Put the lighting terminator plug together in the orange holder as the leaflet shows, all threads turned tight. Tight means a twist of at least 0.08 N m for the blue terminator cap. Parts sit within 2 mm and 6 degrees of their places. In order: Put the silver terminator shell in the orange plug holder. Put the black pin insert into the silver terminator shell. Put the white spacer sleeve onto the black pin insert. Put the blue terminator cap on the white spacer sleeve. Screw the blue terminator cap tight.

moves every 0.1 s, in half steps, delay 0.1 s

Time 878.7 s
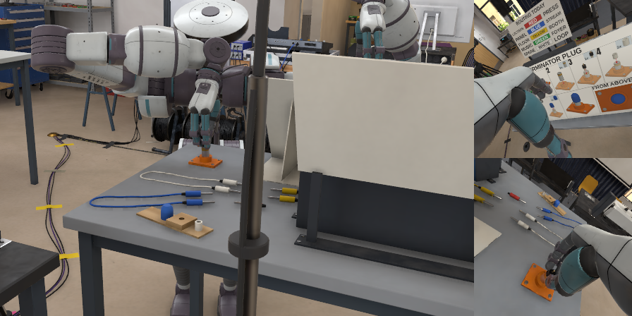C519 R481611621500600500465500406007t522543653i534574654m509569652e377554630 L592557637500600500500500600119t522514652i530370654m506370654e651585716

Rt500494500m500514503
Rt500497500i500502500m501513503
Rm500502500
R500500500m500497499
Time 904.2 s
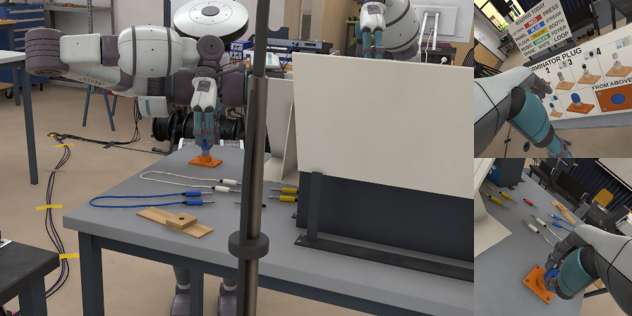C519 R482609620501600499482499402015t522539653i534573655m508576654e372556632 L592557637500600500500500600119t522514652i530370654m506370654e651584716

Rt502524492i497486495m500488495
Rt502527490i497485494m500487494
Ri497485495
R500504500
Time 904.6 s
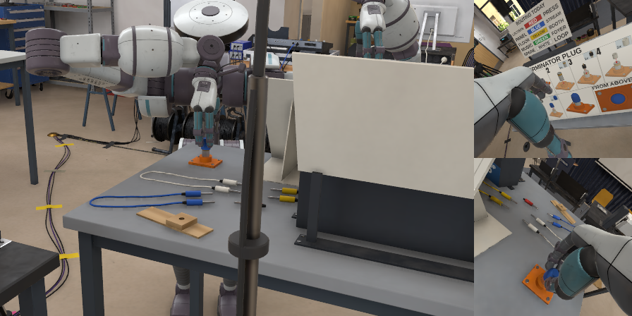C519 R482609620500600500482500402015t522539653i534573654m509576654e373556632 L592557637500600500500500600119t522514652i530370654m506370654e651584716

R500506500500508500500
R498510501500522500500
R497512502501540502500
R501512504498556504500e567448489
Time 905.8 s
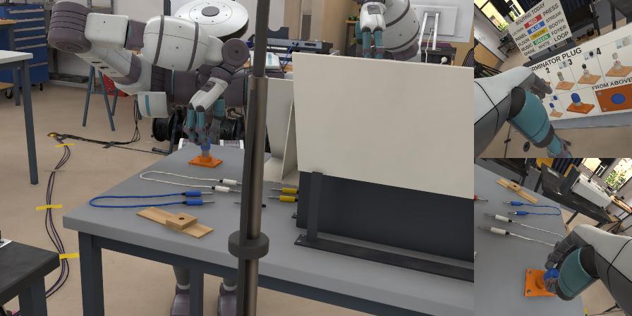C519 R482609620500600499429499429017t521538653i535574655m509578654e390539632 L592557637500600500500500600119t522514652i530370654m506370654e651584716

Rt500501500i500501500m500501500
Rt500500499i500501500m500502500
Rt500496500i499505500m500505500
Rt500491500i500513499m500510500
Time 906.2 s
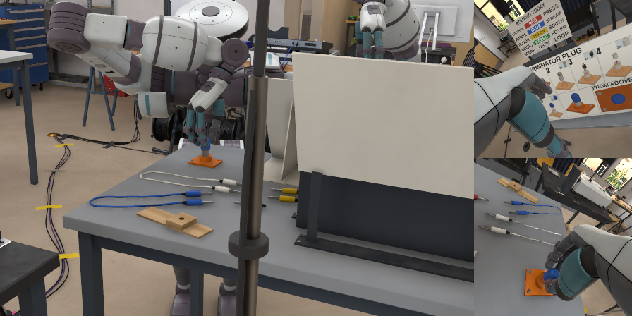C519 R482610620500600499429500429021t521537652i535576655m509580654e390539632 L592557637500600500500500600119t522514652i530370654m506370654e651584716

Rt501491500i498513499m500508500
Rt501495501i499507500m500503500
R500498500t501500500i499501500m500499500
R500498500500488500500
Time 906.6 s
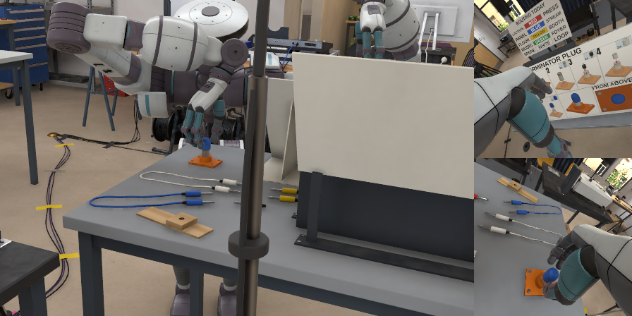C519 R482610620500600500429500429039t521528653i534588654m509587654e390539632 L592557637500600500500500600119t522514652i530370654m506370654e651584716

R500500500500448500500t500501500i500499500e449516510
R498500501502408499500
R497500502499386498500e380554532
R495498503498382497500
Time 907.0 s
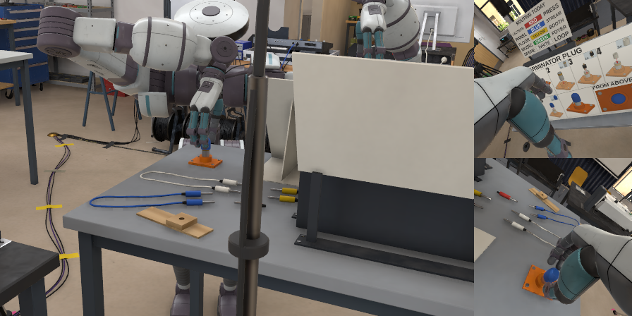C519 R482610621499600501464500407037t521529653i534587654m509587654e381542633 L592557637500600500500500600119t522514652i530370654m506370654e651584716

R497498502498388497500e372574546
R497500499499394496500
R499500498499402496500e402578544
R498500497499406496500
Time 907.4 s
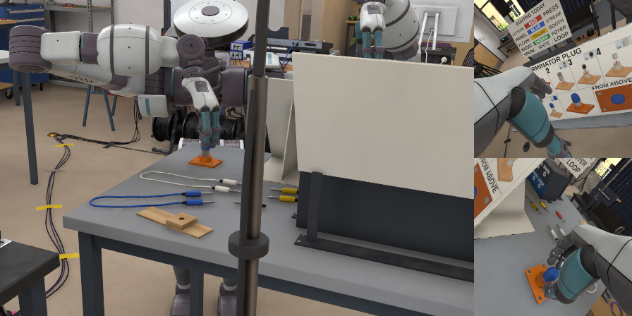C519 R482610621498600500538501407037t521529653i534587654m509587654e358556641 L592557637500600500500500600119t522514652i530370654m506370654e651584716

R498498497499410496500
R498498497502412496500e457560519 Le500500500
R498500497502414496500
R501498497501434497500
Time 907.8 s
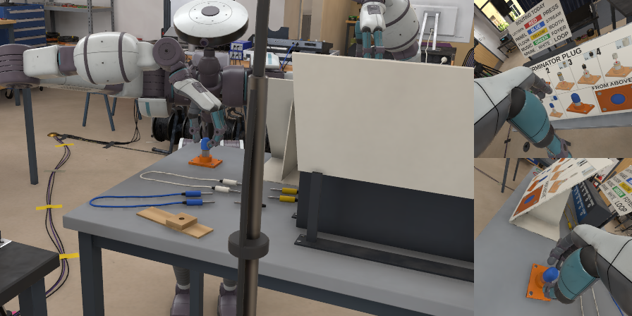C519 R481609620499600499588501453037t521529653i534587654m509587654e345571647 L592557637500600500500500600119t522514652i530370654m506370654e651584716

R502502499501466497500
hold
hold
R500498500502500499500
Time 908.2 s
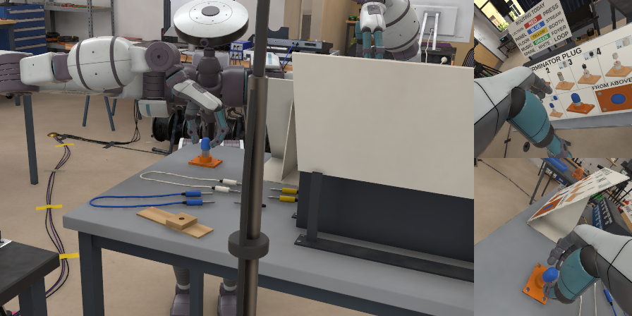C519 R481610620500600499594500467037t521529653i534587654m509587654e345575646 L592557637500600500500500600119t522514652i530370654m506370654e651584716

hold
hold
R500504500
R500504500t500501500i500499500m500499500
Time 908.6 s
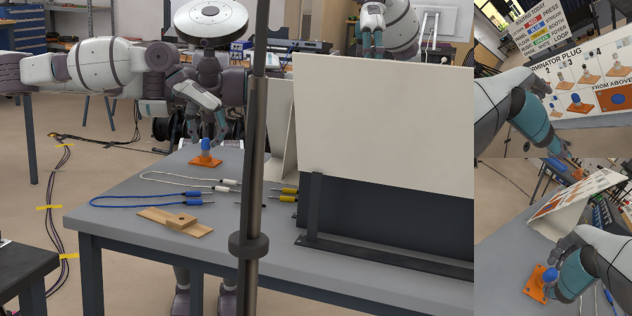C519 R481609620500600500594500467037t521529653i534587654m509587654e345575646 L592557637500600500500500600119t522514652i530370654m506370654e651584716

R500504500t500504500i500496500m500495500
hold
Rt500504500i500496500m500495500
Rt500504500i500496500m500495500
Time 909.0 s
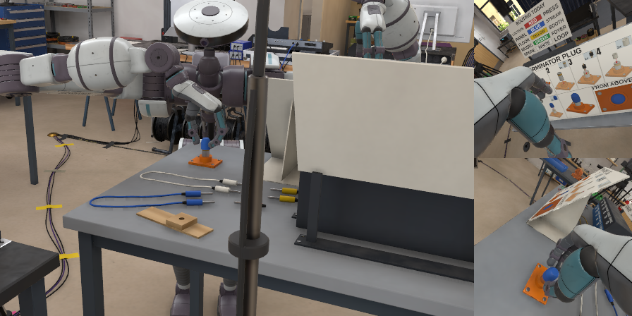C519 R481610620500600500594500467029t522533653i534583654m509582654e345575646 L592557637500600500500500600119t522514652i530370654m506370654e651584716

Ri500496500m500495500
Rt500503500i500496500m500495500
Rt500504500i500496500m500495500
Rt500499500i500496500m500501500
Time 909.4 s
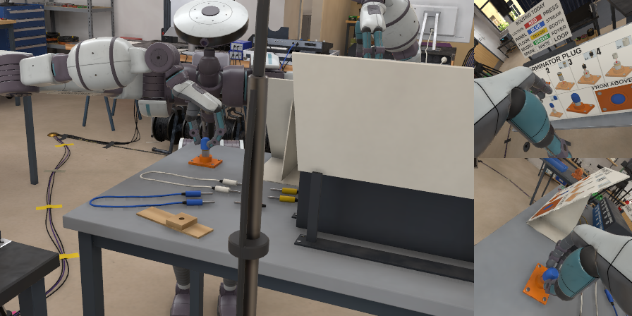C519 R481610620500600500594500467022t522536653i534579654m509577655e345575646 L592557637500600500500500600119t522514652i530370654m506370654e651584716

Rt500501500i500501500m500499500
Rt501511497i499496499m500494498
Rt502521494i499492497m499490496
R498502501500502500500t502521494i499491497m499490496
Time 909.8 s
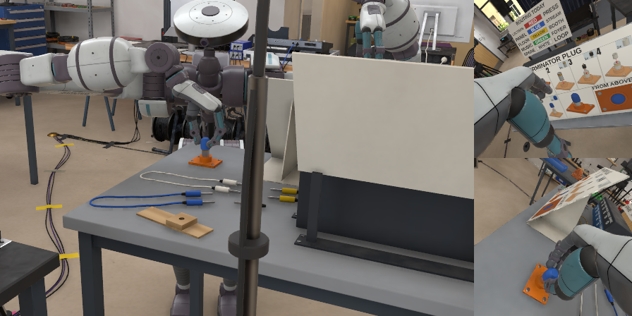C519 R481610620500600500594500467018t522538653i534577654m509576655e345575646 L592557637500600500500500600119t522514652i530370654m506370654e651584716

R493504504497514492500i499490497m499490496e480498520
R488506508494532487500
R488506511493554490500t502521493i498489496m500489495
R495506511497568495500t502524492i497487496m500488495e501480502
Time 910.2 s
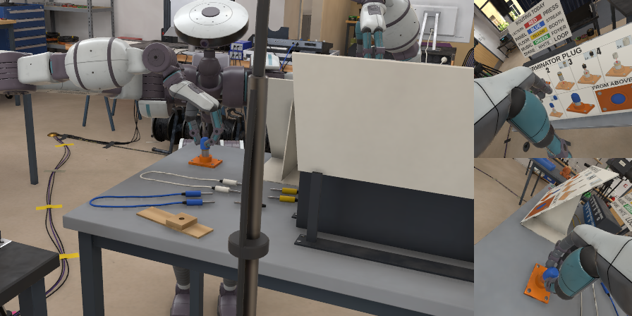C519 R480610621506600497588494454017t522539653i534577654m508575654e342575649 L592557637500600500500500600119t522514652i530370654m506370654e651585716

R502508511499576498500t502526490i497485495m499486494e526470481
R505506511500584500500t502526491m499486494
R507506510501590502500
R509506506502596503500e610422434
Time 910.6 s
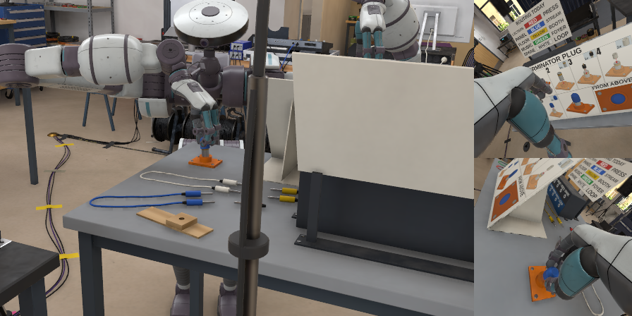C519 R480610622505600493545491411017t521540653i534578654m508576654e349566644 L592557637500600500500500600119t522514652i530370654m506370654e651584716

R511506505501600504500e635414429
R512506504501604504500e655414433
R513506501501608504500e660430437
R512508499503610505500e660442449
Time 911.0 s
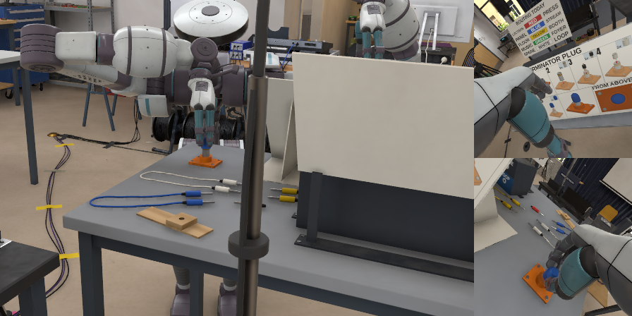C519 R482610622501600491485491401017t521540653i534577654m508575654e368554635 L592557637500600500500500600119t522514652i530370654m506370654e651584716

R512506497503610505500e645436469
R506504494507580503500e590448491
R497502492509540496500t503523492i498487496m500487495e523482502
R492500491512510492500t501511497i499494498m500494498e481506503
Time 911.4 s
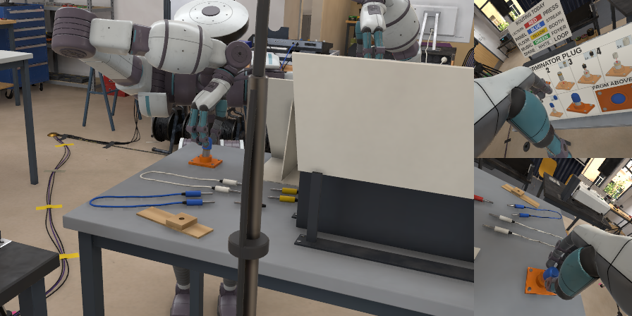C519 R483610621497600496429495429017t521539653i534577654m508575654e392542629 L593558637500600500500500600119t522514652i530370654m506370654e651584716

R490500492t499500500i500501500m499500500
R497498495505500497500t500499500m500501500
Ri500501500m500501500
Rt500500499i500501500m500501500
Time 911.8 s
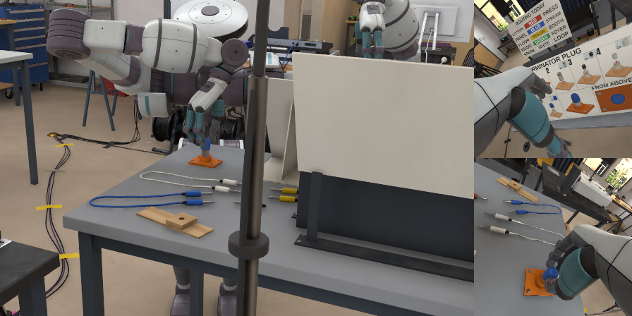C519 R482610621500600500429500430020t521537653i534579654m508577655e390543630 L592557637500600500500500600119t522514652i530370654m506370654e651584716

Rt500499500i500502500m500502500
Rt500495500i500506500m500507499
Rt500492500i500508500m501510499
Rt500494500i500505500m501507500
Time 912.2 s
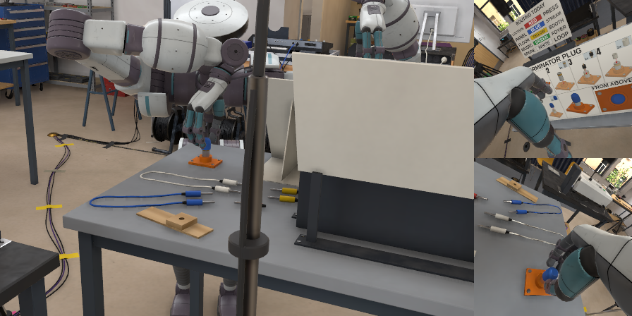C519 R482610621500600500429500430027t521534653i534583654m508581654e389543630 L592557637500600500500500600119t522514652i530370654m506370654e651584717

Ri500501500
R500500500500486500500
R500500500500446500500
R498502501500408500500e409534522
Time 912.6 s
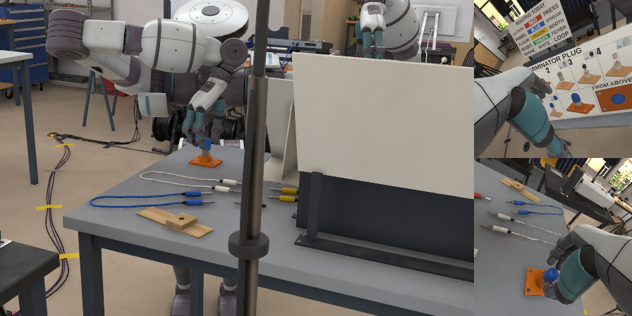C519 R482610620500600500434500425036t521530653i534586654m509587654e389544630 L592557637500600500500500600119t522514652i530370654m506370654e651584717

R495500503499386498500
R494500502498384497500e371564545
R496498501499388496500
R497500499499394496500e385578550
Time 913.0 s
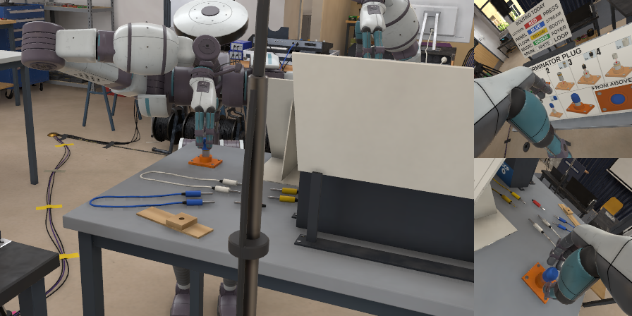C519 R482610621498600500512501401036t521530653i534586654m509586654e363556637 L592557637500600500500500600119t522514652i530370654m506370654e651584716

R499500498499400496500
R499500498499404496500
R498500497499406496500t500502500i500498500m500497500e437568532
R498502497501410494500t501504500m500498500
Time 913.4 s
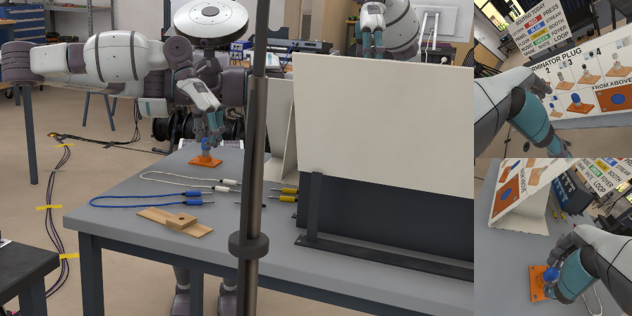C519 R481610621498600499571501430035t521530653i534585654m509586654e348570644 L592557637500600500500500600119t522514652i530370654m506370654e651584716

R499500496502414496500t500500501i499500500m500499500
R501502497502438496500t500502500i500497500m500497500
R501500497501468497500t500503500i500496500m500495500
Rt500505500
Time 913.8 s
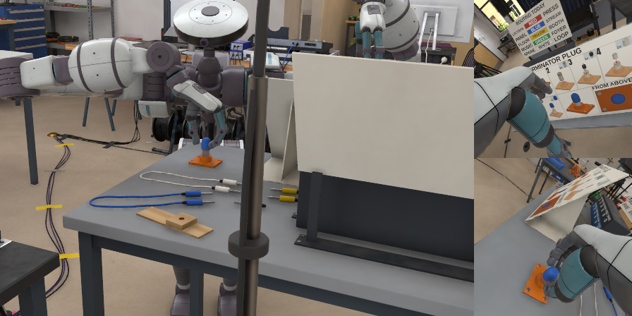C519 R481610620500600499594500466031t521532653i534583654m509583654e346577645 L592557637500600500500500600119t522514652i530370654m506370654e651584716

Ri500496500m500495500
Rt500503500i500496500m500495500
Rt500504500i500496500m500495500
Rt500499500i500495500m500495500
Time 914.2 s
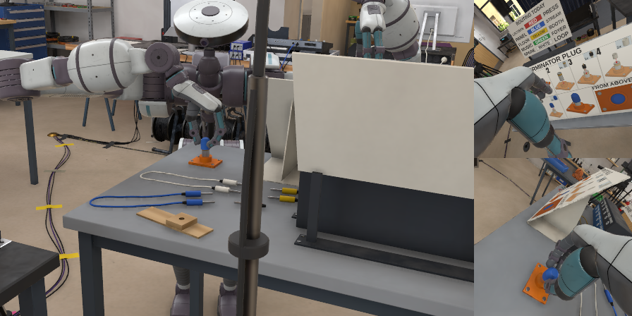C519 R481610620500600500594500467021t522536653i534578655m509577655e345578645 L592557637500600500500500600119t522514652i530370654m506370654e651584716

Rt500508498i499497499m500497498
Rt502519494i498493497m499493496
Rt503530489i498489495m499489494
R495502503498512494500t503528490i498488496e487494516
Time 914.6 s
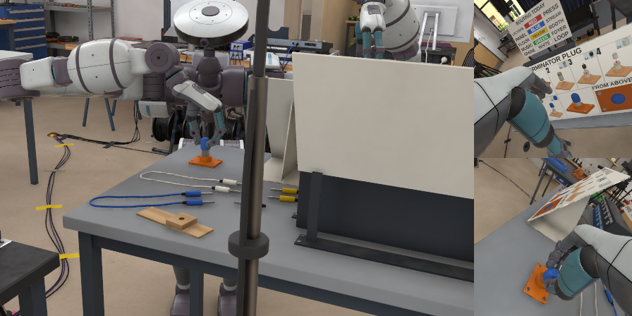C519 R481610620500600500594500467018t522538653i533577654m509575654e345578645 L592557637500600500500500600119t522514652i530370654m506370654e651584716

R490506507495528489500i498486496m500487495
R488506511494548487500
R493506512496564493500
R499506510498578497500t502525491e519476485
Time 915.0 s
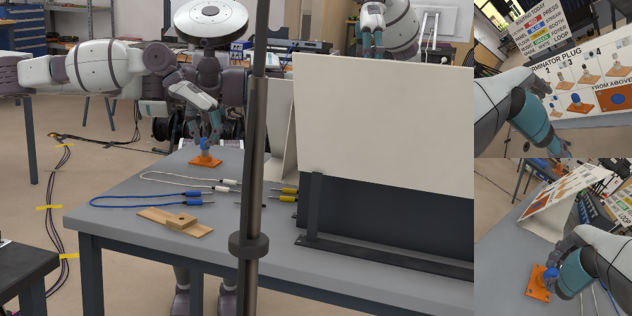C519 R480610621506600496584492447017t522540652i534578654m509576654e341577649 L592557637500600500500500600119t522514652i530370654m506370654e651584716

R505506511500584500500e551458461
R507506510501588502500e574444446
R508506509502594503500e604428433
R510506508502600503500e630420428
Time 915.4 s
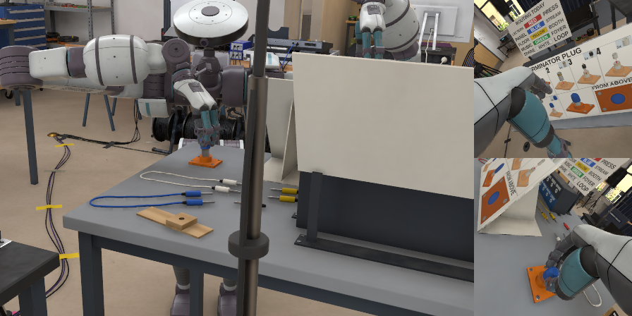C519 R481610622504600492533491406017t522540652i534578655m509576654e354566641 L592557637500600500500500600119t522514652i530370654m506370654e651584716

R512506507501604504500e649420428
R512506504501608504500e660428434
R513506501502610506500e658436445
R513506498503610505500e648410476
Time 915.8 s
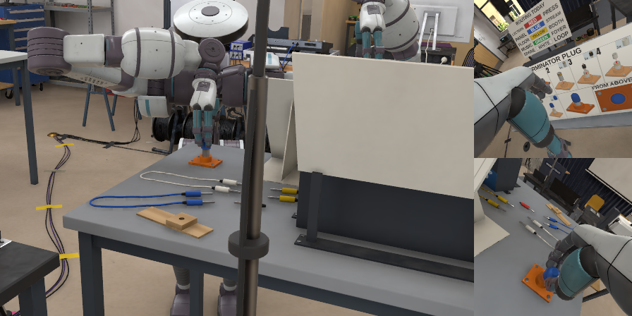C519 R482610622500600491470492405017t522540652i534578655m509576654e374555631 L592557637500600500500500600119t522514652i530370654m506370654e651584716

R508504494507588503500e604414501
R500502493509548496500e533456509
R493500490512516492500t501513497i499493498m499492497
R492500491510502493500t500501500i500501500m500499500
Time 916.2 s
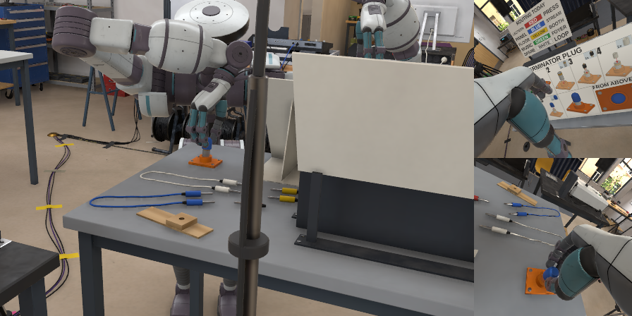C519 R483610621498600496429496430017t521540652i534577654m509576654e393542629 L593557637500600500500500600119t522514652i530370654m506370654e651584716

R497498495t500500499m500501500
Rt500500499i500501500
Ri500501500m500501500
Rt500499500i500501500m500501500
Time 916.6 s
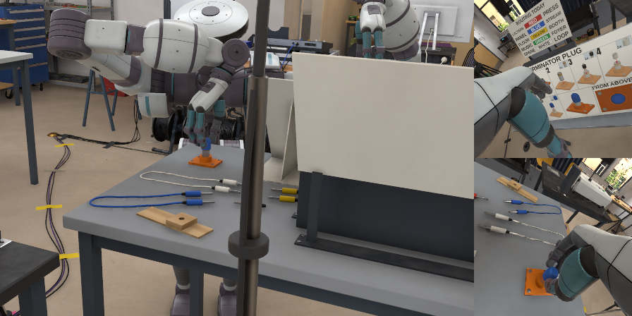C519 R482610621499600500429500430021t521537652i534579655m509578655e390543629 L592557637500600500500500600119t522514652i530370654m506370654e651584716

R497500499t500496500i500505499m500506499
Rt500491501i499508500m500510500
Ri499506500m500508500
Rt500496501m500503500
